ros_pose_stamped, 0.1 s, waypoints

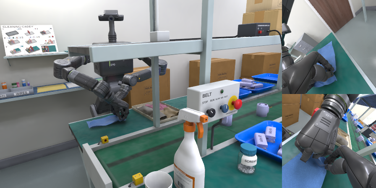R 513 -192 30, -7 2 -100, 8 100 1, 0, tips 14 39 125, 24 51 126, 6 52 126, -10 41 58, -21 41 52. L 426 -188 29, 6 -3 -100, -5 100 -3, 0, tips 14 -36 126, 23 -48 125, 7 -49 126, -10 -43 56, -22 -42 51. Base. Camera 1482 -620 461, -83 49 -27, 51 86 -5
right_pose: {position: {x: 0.5127, y: -0.1920, z: 0.0301}, orientation: {x: -0.042, y: -0.998, z: -0.006, w: 0.035}}
right_gripper: {position: 0.0000}
right_thumb: {thumb_x: 0.0140, thumb_y: 0.0391, thumb_z: 0.1253}
right_index: {index_x: 0.0241, index_y: 0.0507, index_z: 0.1258}
right_middle: {middle_x: 0.0057, middle_y: 0.0522, middle_z: 0.1256}
right_ring: {ring_x: -0.0095, ring_y: 0.0408, ring_z: 0.0575}
right_little: {little_x: -0.0214, little_y: 0.0406, little_z: 0.0519}
left_pose: {position: {x: 0.4258, y: -0.1878, z: 0.0295}, orientation: {x: -0.027, y: 0.999, z: -0.015, w: 0.031}}
left_gripper: {position: 0.0000}
left_thumb: {thumb_x: 0.0140, thumb_y: -0.0355, thumb_z: 0.1256}
left_index: {index_x: 0.0232, index_y: -0.0479, index_z: 0.1249}
left_middle: {middle_x: 0.0069, middle_y: -0.0491, middle_z: 0.1255}
left_ring: {ring_x: -0.0099, ring_y: -0.0427, ring_z: 0.0559}
left_little: {little_x: -0.0221, little_y: -0.0419, little_z: 0.0510}
base: {forward: 0.0000, left: 0.0000, turn_left: 0.000}

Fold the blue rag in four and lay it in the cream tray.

right_pose: {position: {x: 0.5134, y: -0.1919, z: 0.0493}, orientation: {x: -0.043, y: -0.998, z: -0.004, w: 0.043}}
right_thumb: {thumb_x: 0.0166, thumb_y: 0.0603, thumb_z: 0.1170}
right_index: {index_x: 0.0211, index_y: 0.0405, index_z: 0.1218}
right_middle: {middle_x: 0.0052, middle_y: 0.0433, middle_z: 0.1212}
right_ring: {ring_x: -0.0103, ring_y: 0.0424, ring_z: 0.0562}
right_little: {little_x: -0.0211, little_y: 0.0407, little_z: 0.0514}
left_pose: {position: {x: 0.4260, y: -0.1876, z: 0.0487}, orientation: {x: -0.025, y: 0.999, z: -0.016, w: 0.030}}
left_thumb: {thumb_x: 0.0166, thumb_y: -0.0583, thumb_z: 0.1176}
left_index: {index_x: 0.0206, index_y: -0.0392, index_z: 0.1214}
left_middle: {middle_x: 0.0053, middle_y: -0.0400, middle_z: 0.1205}
left_ring: {ring_x: -0.0100, ring_y: -0.0429, ring_z: 0.0557}
left_little: {little_x: -0.0214, little_y: -0.0412, little_z: 0.0520}
base: {forward: 0.0000, left: 0.0006, turn_left: 0.000}
